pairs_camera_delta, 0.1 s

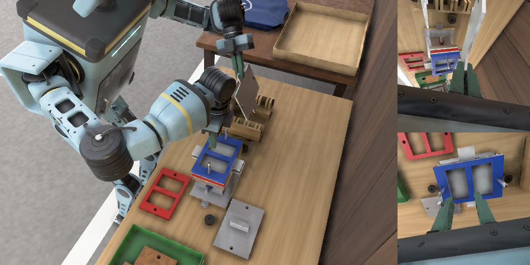R 49 17 988, 1 65 76, 35 -72 60, 36. L 136 -191 1111, 19 96 19, 83 -6 -55, 3. Base. Camera 1005, -2 -64 -77

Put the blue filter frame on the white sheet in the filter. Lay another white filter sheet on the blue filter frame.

R: position x=-22 y=-3 z=-45 rotation rx=-0.2 ry=-4.9 rz=-5.1 | L: position x=-12 y=+22 z=-49 rotation rx=-4.3 ry=+6.4 rz=-10.2 grip=-3 | base forward=+0 left=+0 turn_left=+0.0
